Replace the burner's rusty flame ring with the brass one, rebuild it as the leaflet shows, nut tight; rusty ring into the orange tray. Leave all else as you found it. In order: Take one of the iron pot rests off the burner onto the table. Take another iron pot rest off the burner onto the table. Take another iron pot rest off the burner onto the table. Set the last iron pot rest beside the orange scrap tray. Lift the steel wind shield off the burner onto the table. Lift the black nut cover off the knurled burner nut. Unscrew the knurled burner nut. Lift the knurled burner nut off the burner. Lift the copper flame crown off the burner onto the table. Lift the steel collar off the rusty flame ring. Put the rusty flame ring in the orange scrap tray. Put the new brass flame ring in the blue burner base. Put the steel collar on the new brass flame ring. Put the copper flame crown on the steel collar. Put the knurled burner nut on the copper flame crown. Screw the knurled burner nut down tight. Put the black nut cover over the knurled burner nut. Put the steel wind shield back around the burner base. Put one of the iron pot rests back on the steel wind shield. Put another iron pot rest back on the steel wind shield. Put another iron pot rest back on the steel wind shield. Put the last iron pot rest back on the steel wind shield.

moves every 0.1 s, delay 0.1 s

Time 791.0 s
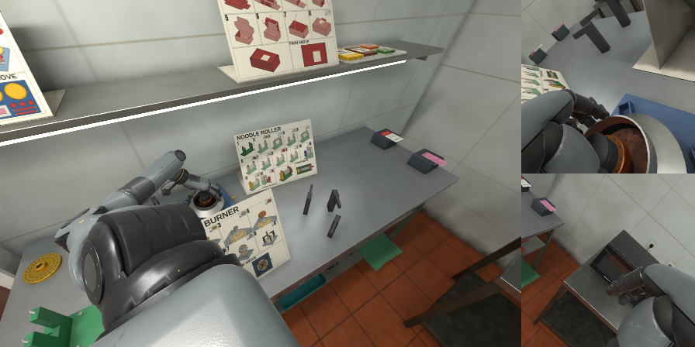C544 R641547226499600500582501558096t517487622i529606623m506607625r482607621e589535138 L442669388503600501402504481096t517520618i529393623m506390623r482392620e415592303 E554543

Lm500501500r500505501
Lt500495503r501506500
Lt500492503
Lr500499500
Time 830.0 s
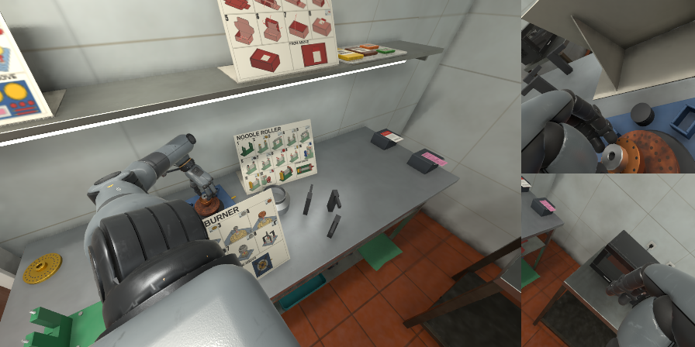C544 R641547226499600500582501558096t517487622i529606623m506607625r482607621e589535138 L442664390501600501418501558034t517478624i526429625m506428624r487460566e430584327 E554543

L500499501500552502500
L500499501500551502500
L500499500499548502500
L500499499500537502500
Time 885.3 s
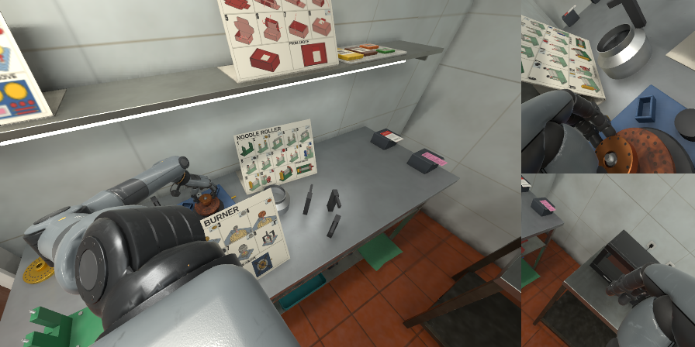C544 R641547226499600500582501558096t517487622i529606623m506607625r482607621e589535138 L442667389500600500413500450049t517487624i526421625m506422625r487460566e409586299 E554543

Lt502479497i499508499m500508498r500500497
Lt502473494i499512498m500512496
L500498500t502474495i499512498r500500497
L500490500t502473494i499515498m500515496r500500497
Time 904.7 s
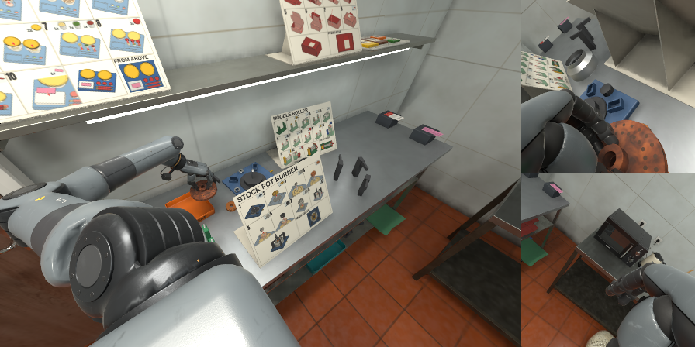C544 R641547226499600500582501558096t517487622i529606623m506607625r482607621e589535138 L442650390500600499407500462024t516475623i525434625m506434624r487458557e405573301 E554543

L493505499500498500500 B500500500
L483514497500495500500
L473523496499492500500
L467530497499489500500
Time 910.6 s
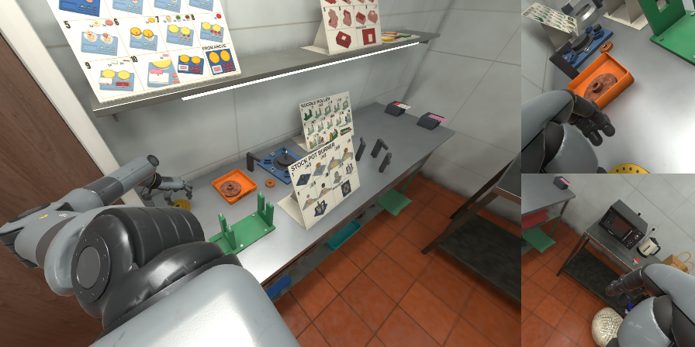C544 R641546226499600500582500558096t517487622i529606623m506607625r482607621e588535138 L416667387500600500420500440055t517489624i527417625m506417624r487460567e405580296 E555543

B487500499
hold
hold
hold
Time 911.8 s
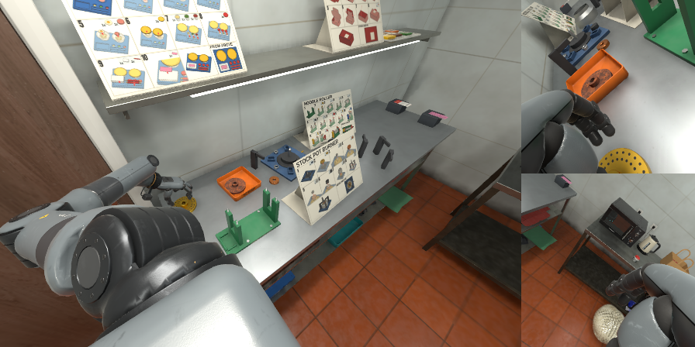C544 R641547226499600500582501558096t517487622i529606623m506607625r482607621e588535138 L415668387500600500421500438055t517489624i527418625m506417624r487460567e405580296 E554543

L497505507500490500500t500498500i500502500m500502500r500500501
L496508510500487500500t500493500i500504500m500504500r500500499
L496509512500485500500t500502500i500501500m500501500r500500501
L497509513501484500500
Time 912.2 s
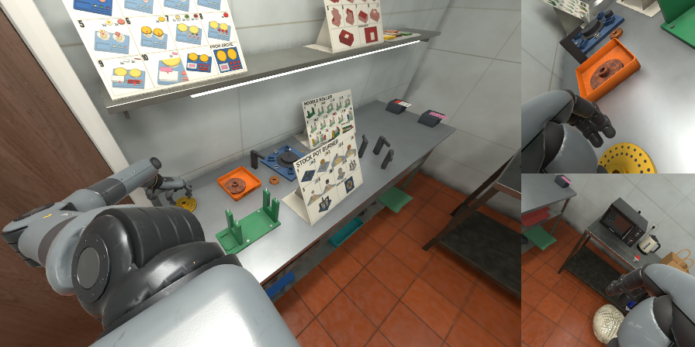C544 R641547226499600500582501558096t517487622i529606623m506607625r482607621e589535138 L414670391500600499432499427047t517483624i526421625m506421624r487460566e406582298 E554543

L497509513501484500500
L496509512500484500500
L496509511500485500500
L497508510501487500500e502497508
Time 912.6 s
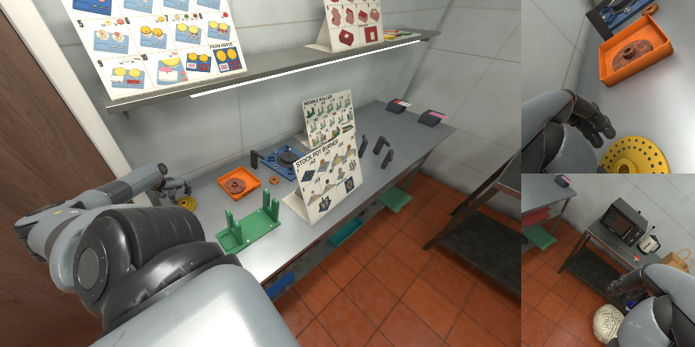C544 R641547226499600500582501558096t517487622i529606623m506607625r482607621e589535138 L412674396500600499452499412048t517486624i526421625m506421624r487460567e408582300 E554543

L497506508501490501500
L498504506500493501500
L499502503500496500500
hold
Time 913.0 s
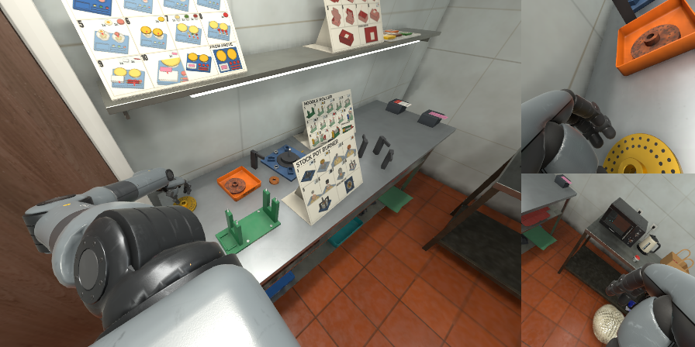C544 R641547226499600500582501558096t517487622i529606623m506607625r482607621e589535138 L412677400500600499464499407048t517486624i526421625m506421624r487460567e408581303 E554543

hold
hold
L500506496t500495500i500505500m500505500
L499512493
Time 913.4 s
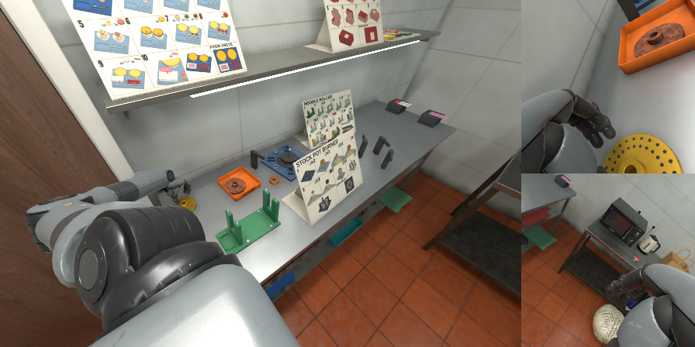C544 R641547226499600500582501558096t517487622i529606623m506607625r482607621e589535138 L411678399500600500465500406047t517485624i526422625m506422624r487460567e408582303 E554543

L499517494501500500500
L499518496t500496500i500505500m500504500
L499516498t500496500i500505500m500504500
L500510500i500505500m500504500
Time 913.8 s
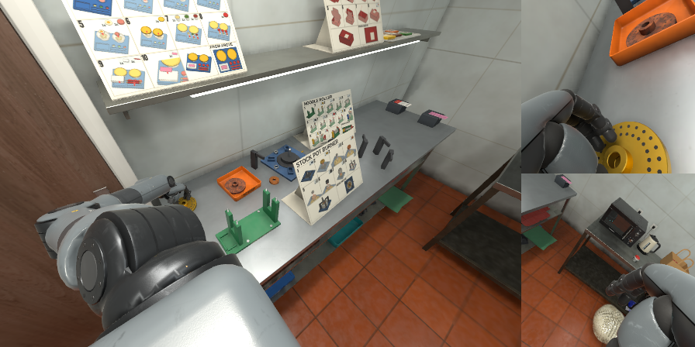C544 R641547226499600500582501558096t517487622i529606623m506607625r482607621e589535138 L411685397500600500465501407035t517480624i526428625m506428624r487460567e411587302 E554543

L500505500t500496500i500505500m500504500
Lt500495500i500505500m500504500
Li500505500m500504500
Lt500495500i500500499m500504500
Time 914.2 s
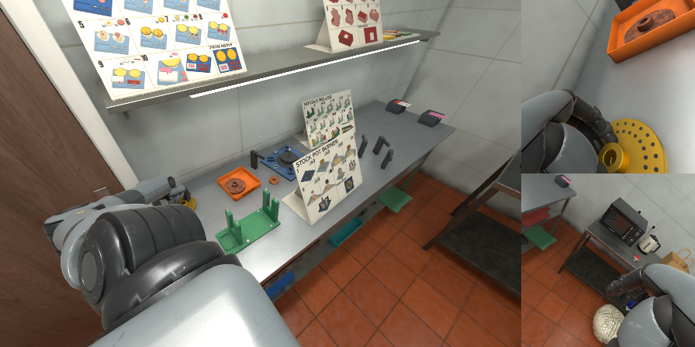C544 R641547226499600500582501558096t517487622i529606623m506607625r482607621e588535139 L411686398500600501465501406029t517477624i525432625m506432624r487460567e411588303 E554543

Lt500499500m500504501
Lt500498499i500502499m500499500
Lt501485496i499510498m500506497r500500498
Lt502472491i499516496m500512494r500500497
Lt504464486i498520494m500517492
Lm500515493r500500497
Lr500500497
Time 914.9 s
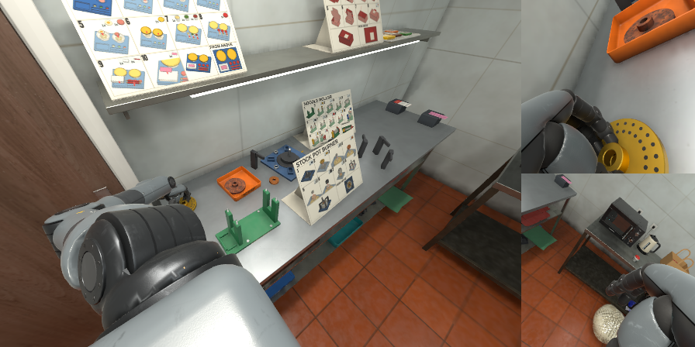C544 R641547226499600500582501558096t517487622i529606623m506607625r482607621e589535139 L411686398500600501464501407024t516474623i525433624m506435624r487460564e412588303 E554543

L500502500t505466487r500500497
Lr500500497
hold
Lr500500497
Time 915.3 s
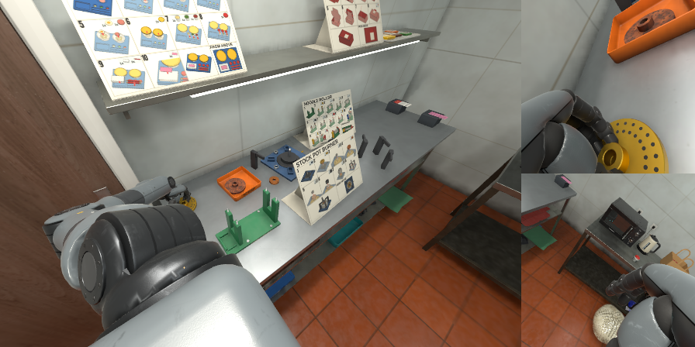C544 R641547226499600500582501558096t517487622i529606623m506607625r482607621e589535139 L411686398500600501465501407023t516474623i525433624m506435624r487460560e412588303 E554543

L500500500
L500492500
L503482499500502501500t505469488i499518494m500514494r500499498
L511474498500508501500t505468488i498519494
L520470495500515500500t505467487i498520494m500515494
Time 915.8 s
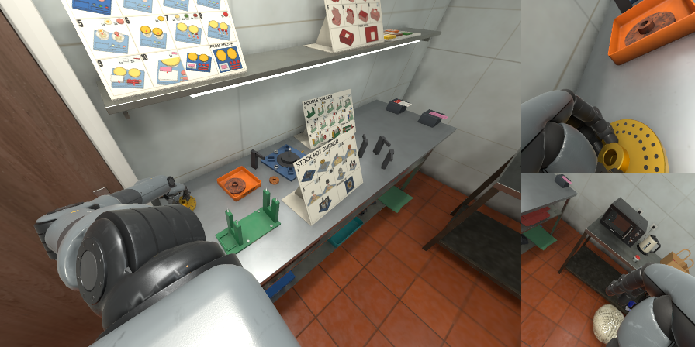C544 R641547226499600499582501558096t517487622i529606623m506607625r482607621e589535138 L412682396499600500462500408024t516474623i525433625m506435624r487459558e408583300 E554543

L525469493500518500500r500498499
L526470493500519500500m500515493
L525471494499519500500e494486499
L525471494499519500500e495487500
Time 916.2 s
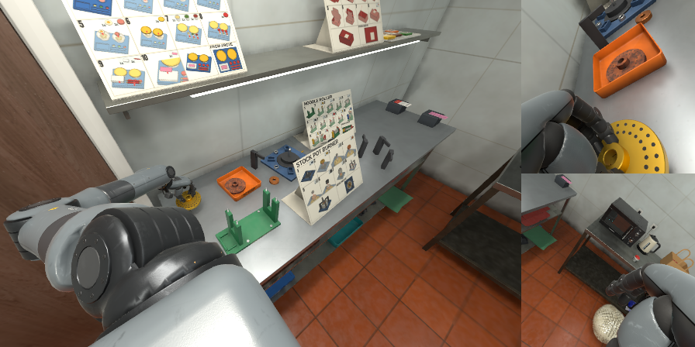C544 R641547226499600500582501558096t517487622i529606623m506607625r482607621e589535138 L424668394499600500436500423023t516474623i525433625m506435624r486457556e405577298 E554543

L525471494500519499500e496489501
L526471493500519499500
L525472493499518500500
L524473494499517500500
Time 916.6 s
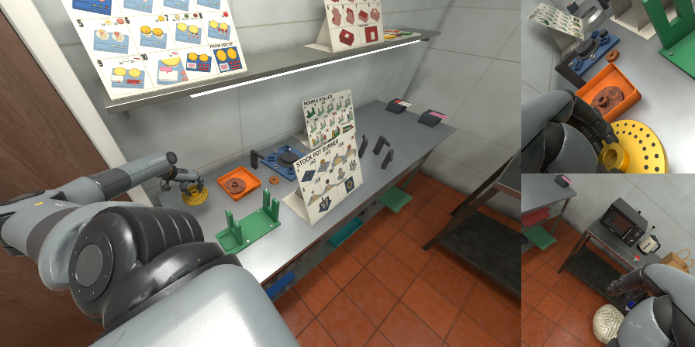C544 R641547226499600500582501558096t517487622i529606623m506607625r482607621e589535138 L433657391499600501419500441023t517474623i525433625m506435624r486457556e403572298 E554543

L518479495500514499500e501501503
L512485497500509499500e502509500
L506492498500504500500
L502496499
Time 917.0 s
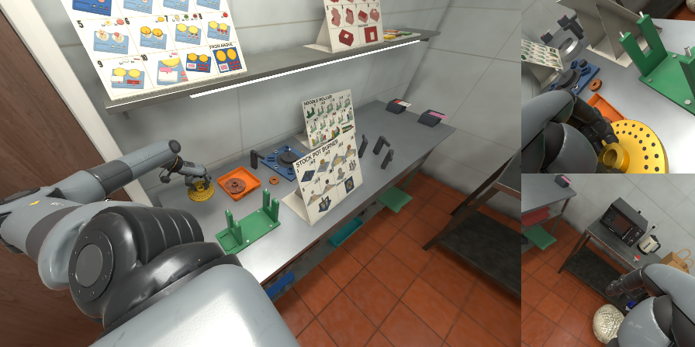C544 R641547226499600500582501558096t517487622i529606623m506607625r482607621e589535138 L440650389500600501410500457023t516474623i525433625m506435624r486457556e403574298 E554543

hold
hold
hold
hold
B502500500
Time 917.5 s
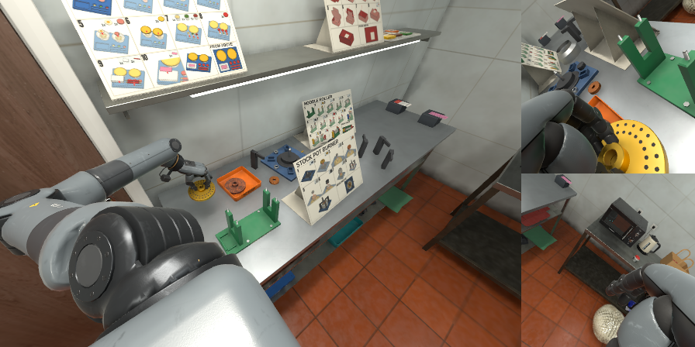C544 R641547226499600500582501558096t517487622i529606623m506607625r482607621e589535138 L440650389500600501410500457023t516474623i525433625m506435624r486457556e403574298 E554543

B506500501
B513500501
B521500502
B528500503
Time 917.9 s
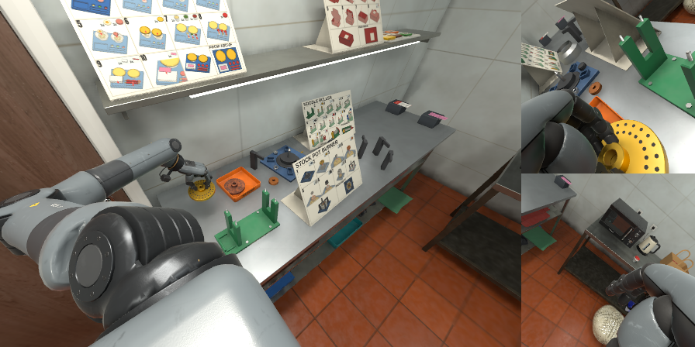C544 R641546226500600500582500558096t517487622i529606623m506607625r482607621e590535139 L441650390500600501410500457023t516474623i525433625m506435624r486457556e405574299 E555543

B534500504
B541500505
B547500506
Lt506466487i498520493 B552500506
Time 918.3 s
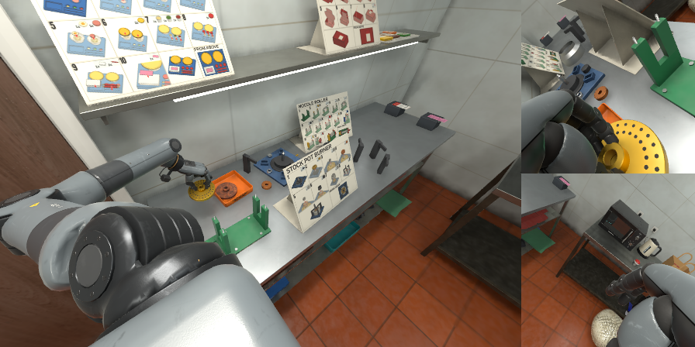C544 R641547226499600500582501558096t517487622i529606623m506607625r482607621e592535140 L440650390500600501410500457023t516474623i525433625m506435624r486457556e406574300 E554543

B556501506
B560501507
B564501506
B567500505
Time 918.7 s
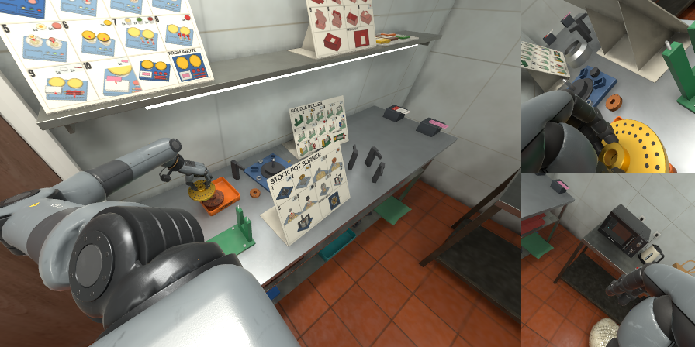C544 R641547226499600500582501558096t517487622i529606623m506607625r482607621e589535138 L440650389500600501410500457023t518474623i525433625m506436624r486457556e404574299 E554543

B568500505
B570501507
B571501509
B570501507
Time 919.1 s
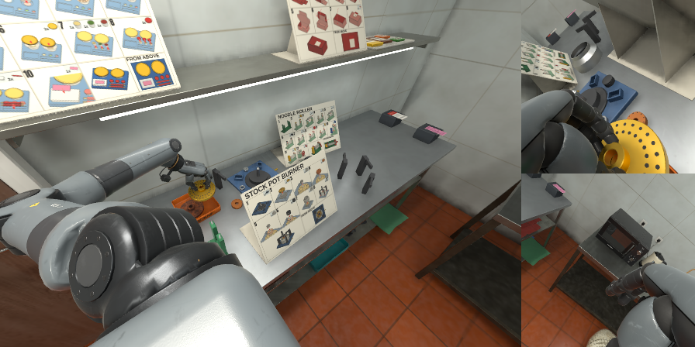C544 R641547226499600500582501558096t517487622i529606623m506607625r482607621e592535141 L440650389500600501410500457023t518474623i525433625m506435624r486457556e406574300 E554543

B570500505
B568500505
B565500507
B563501508
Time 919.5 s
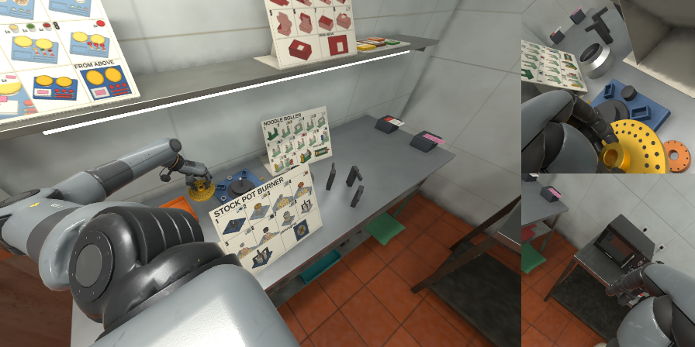C544 R641547226499600500582501558096t517487622i529606623m506607625r482607621e592535140 L440650389500600501410500457023t518474623i525433625m506435624r486457556e406574300 E554543

B559501507
B555500504
Lt503467487m500514494 B550500503
B544500504
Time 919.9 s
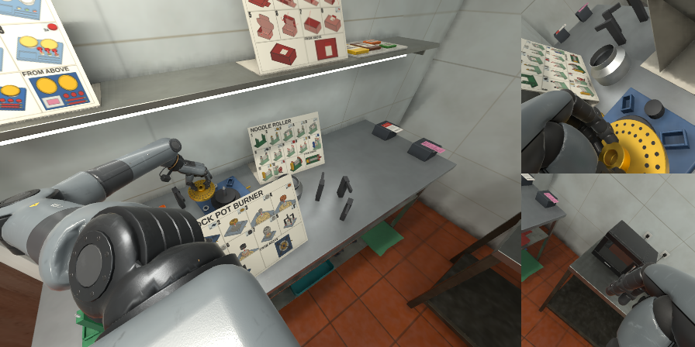C544 R641547226499600499582501558096t517487622i529606623m506607625r482607621e591535139 L440650389499600501410500457023t518474623i525433625m506435624r486457556e405574299 E554543

B538500505
B532500503
B526500503
B519500502
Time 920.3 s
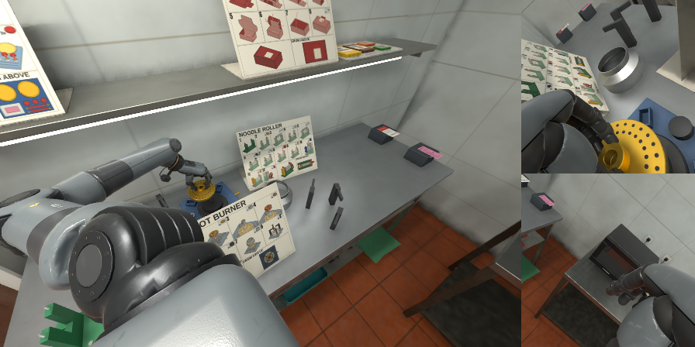C544 R641547226499600499582501558096t517487622i529606623m506607625r482607621e589535139 L440650389499600501410500457023t517474623i525433625m506435624r486457556e404574299 E554543

B511500502
hold
hold
hold
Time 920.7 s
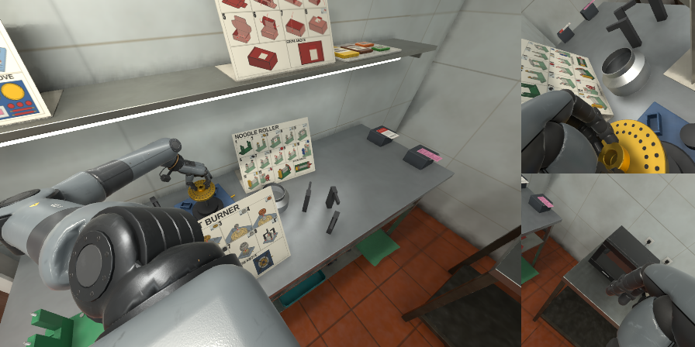C544 R641547226499600499582501558096t517487622i529606623m506607625r482607621e588535138 L440650389499600500410500457023t517474623i525433625m506435624r486457556e403574298 E554543

hold
hold
hold
L502506501500500499500
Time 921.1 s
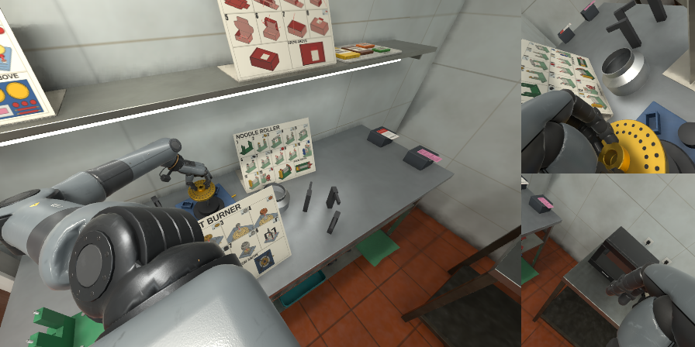C544 R641547226499600500582501558096t517487622i529606623m506607625r482607621e589535138 L440650389500600501410500457023t517474623i525433625m506435624r486457556e404574298 E554543

L502513501499500498500
L502515501499500498500
L502513502500500498500
L502507501
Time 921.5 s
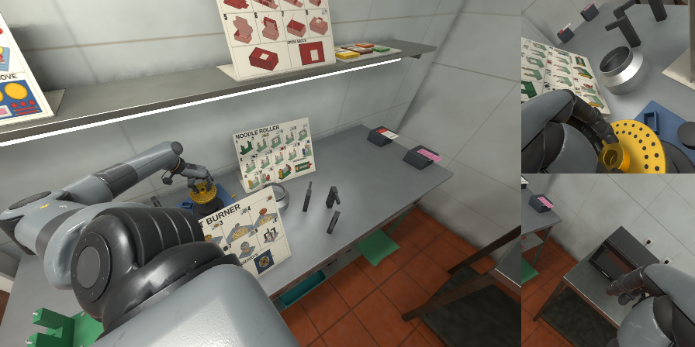C544 R641547226499600500582501558096t517487622i529606623m506607625r482607621e589535138 L442657390503600500410502457023t517474623i525433625m506435624r486457556e406578300 E554543

hold
hold
hold
hold
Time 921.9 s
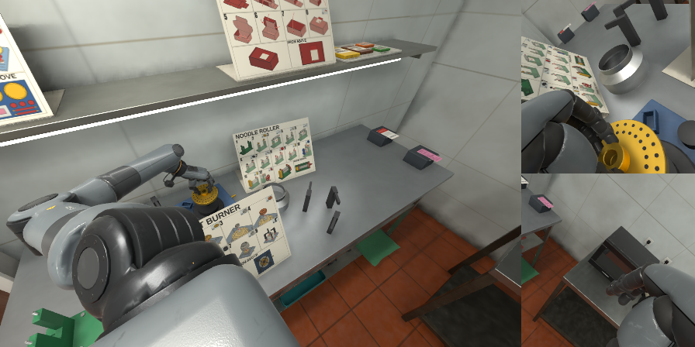C544 R641547226499600500582501558096t517487622i529606623m506607625r482607621e589535138 L442657390503600500410502457023t517474623i525433625m506435624r486457556e406579300 E554543

hold
hold
L499498500
hold
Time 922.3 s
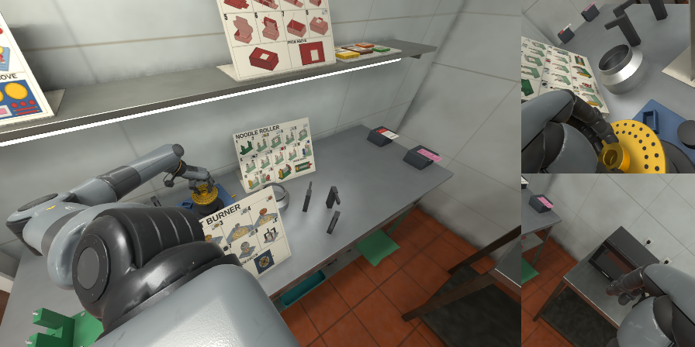C544 R641547226499600500582501558096t517487622i529606623m506607625r482607621e589535138 L442657390503600500410502457023t517474623i525433625m506435624r486457556e406579300 E554543

hold
hold
L501502500498500500500
L501507500496500501500
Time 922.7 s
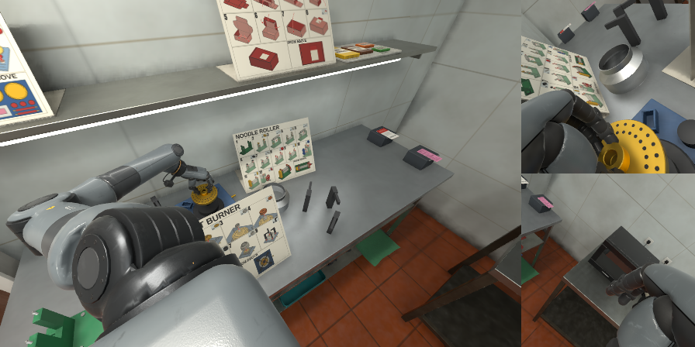C544 R641547226499600500582501558096t517487622i529606623m506607625r482607621e589535138 L441657390503600499410502457023t517474623i525433625m506435624r486457556e407579301 E554543

L501509500497500501500
L500509500
L500508499
L500507499
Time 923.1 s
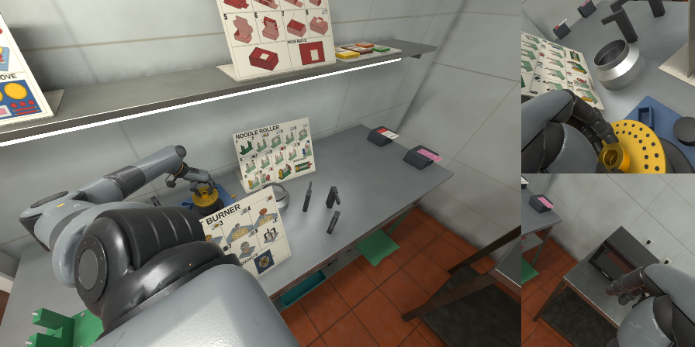C544 R641547226499600500582501558096t517487622i529606623m506607625r482607621e589535138 L442662390502600496410500457023t517474623i525433625m506435624r486457556e408581303 E554543

hold
L500500499
hold
hold
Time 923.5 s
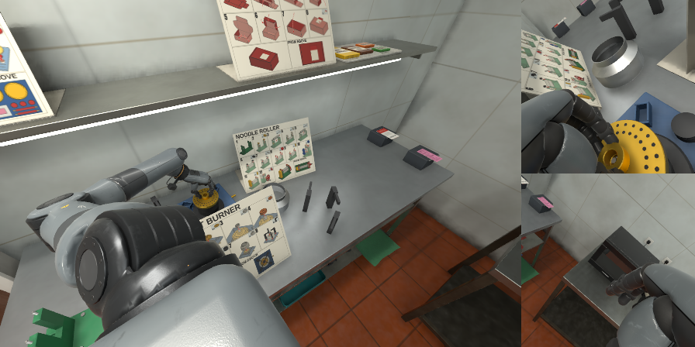C544 R641547226499600500582501558096t517487622i529606623m506607625r482607621e589535138 L442664391502600496410500457023t517474623i525433625m506435624r486457556e409582303 E554543

hold
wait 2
L501497498t505467487i498521492
hold
hold
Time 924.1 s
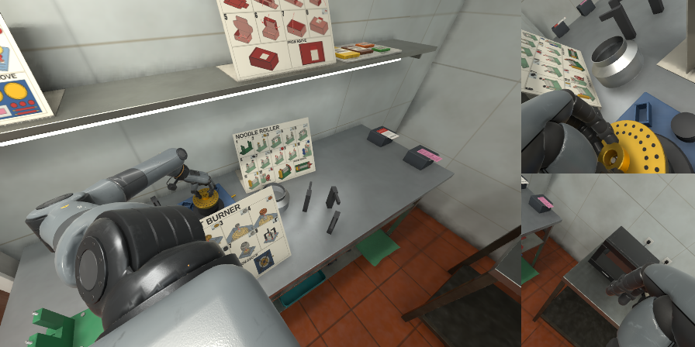C544 R641547226499600500582501558096t517487622i529606623m506607625r482607621e589535138 L442664390502600496410500457023t517474623i525433625m506435624r486457556e409582303 E554543

hold
L500506498
L500514498
L500518498
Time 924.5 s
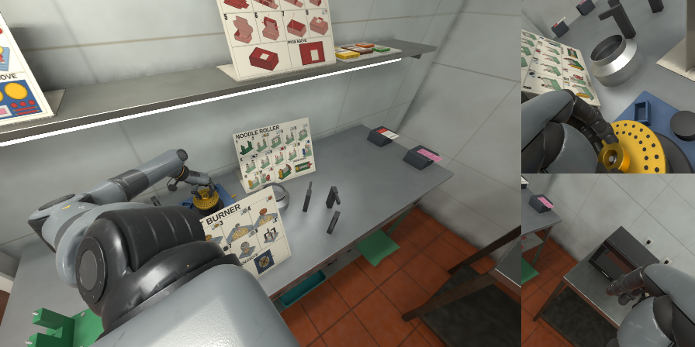C544 R641547226499600500582501558096t517487622i529606623m506607625r482607621e589535138 L442667391502600496410500457023t516474623i525433625m506435624r486457556e410584304 E554543

L500518498
L500513498
L500508498e503502503
L500503498e501500502
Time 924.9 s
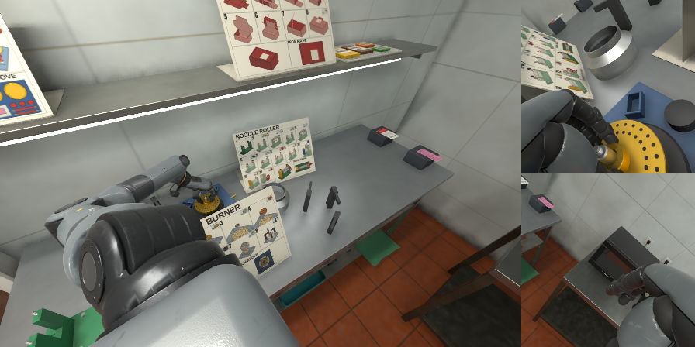C544 R641547226499600500582501558096t517487622i529606623m506607625r482607621e589535138 L442674390502600496410500457023t516474623i525433625m506435624r486457556e413587305 E554543

Le500500501
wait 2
L500499498t503483495i499511497m500508497
Lt499500500i500501500m500501500
L500498498t500501500i500499500m500499500
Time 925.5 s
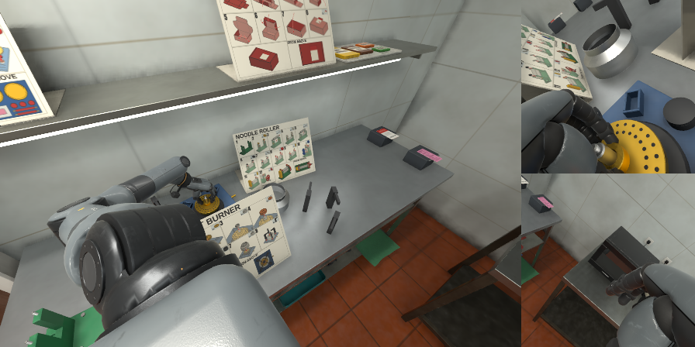C544 R641547226499600500582501558096t517487622i529606623m506607625r482607621e589535138 L442674390502600496410500457024t517474623i525433625m506435624r486457556e413587305 E554543

Lt500501500i500498500m500498500
L500498498t501501500i500498500m500498500
L500496499t501502500i500498500m500498500
L500489500t501508500i501493500m500492500r500501504
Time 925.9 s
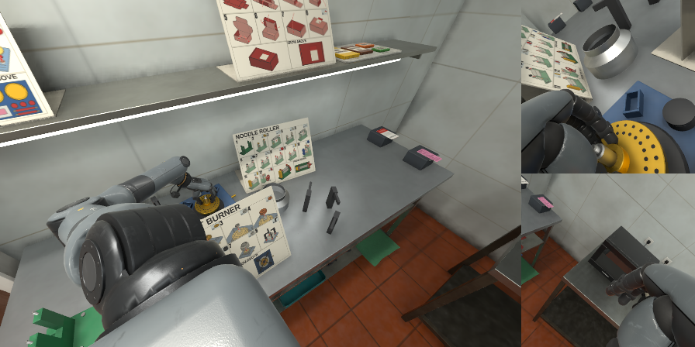C544 R641547226499600500582501558096t517487622i529606623m506607625r482607621e589535138 L442673390502600496410500457030t516477624i526430625m506431625r486457556e412587305 E554543

L500481500t500509500i501491500m500488500r500503506
L499474499t500506500i501493500m500491500r500502507
L498470498500501500500m500496500r500501506
L496473496500508500500r500500504e493486500
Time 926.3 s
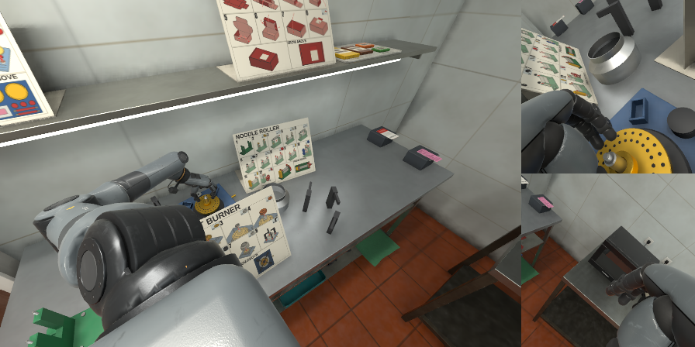C544 R641547226499600500582501558096t517487622i529606623m506607625r482607621e589535138 L441663390502600496409500458047t517485623i526422625m506421625r487460563e408581303 E554543

L493479494500516499500m500501500r500500503e498490505
L488488491500524499500
L485495489500531500500
L483499488500534500500
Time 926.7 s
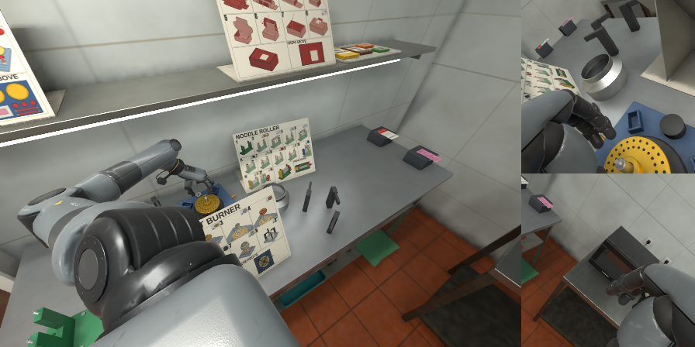C544 R641547226499600500582501558096t517487622i529606623m506607625r482607621e589535138 L437657387501600497401501485047t517485623i526422625m506422625r487460566e409579306 E554543

L482500487500534500500
L483500487500534499500
L483500486500534500500
L483501487501534500500
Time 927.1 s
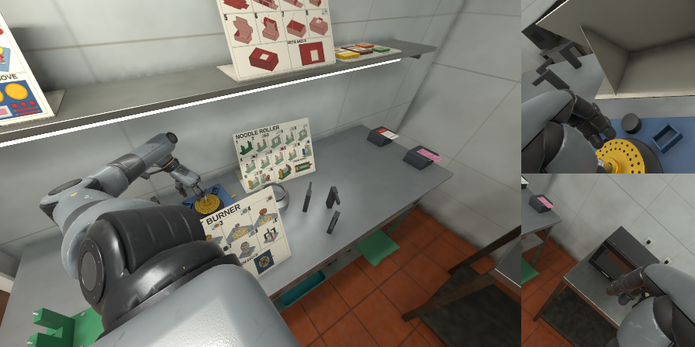C544 R641547226499600500582501558096t517487622i529606623m506607625r482607621e589535138 L430656381501600498407501535047t517485623i526422625m506422625r487460566e413579313 E554543

L483504487500533500500e507496512
L486511489500528500500e507499511
L489520492500521500500
L493532495500512501500
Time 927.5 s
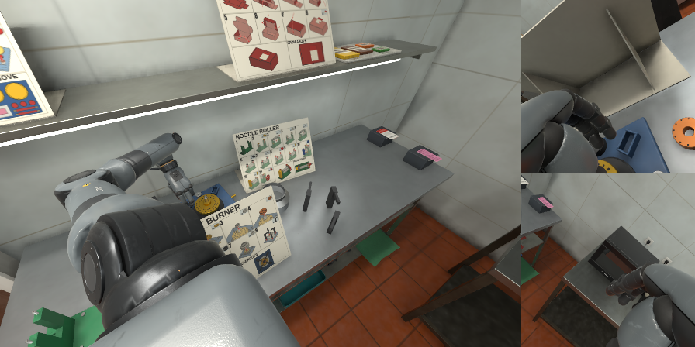C544 R641547226499600500582501558096t517487622i529606623m506607625r482607621e589535138 L422661376501600500434501575047t517485623i526422625m506422625r487460566e416579317 E554543

L497538498
L499533500
L500523500
L500512499
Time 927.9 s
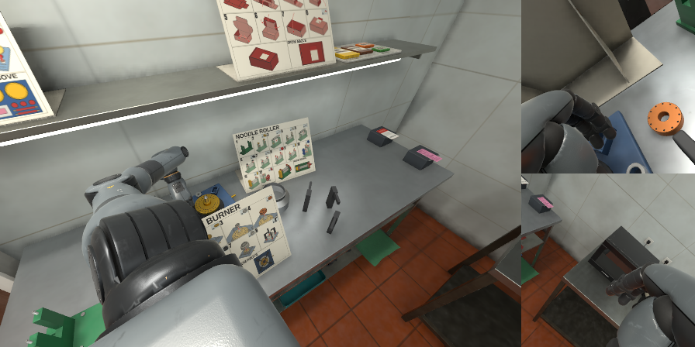C544 R641547226499600500582501558096t517487622i529606623m506607625r482607621e589535138 L422674375500600499437501577047t517485623i526422625m506422625r487460566e424587321 E554543

hold
hold
L500500500
hold
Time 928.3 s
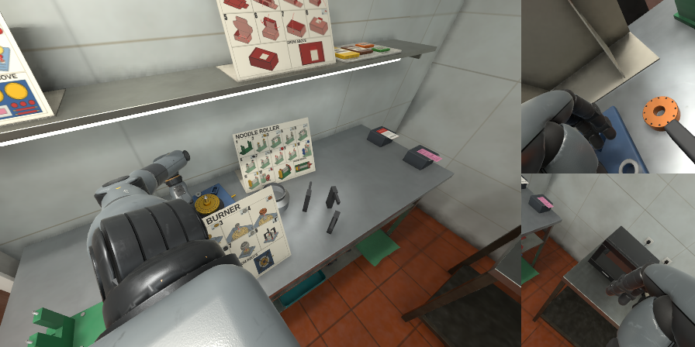C544 R641547226499600500582501558096t517487622i529606623m506607625r482607621e589535139 L422676375500600500437500577047t517485623i526422625m506422625r487460566e425587322 E554543

hold
hold
hold
L499500500
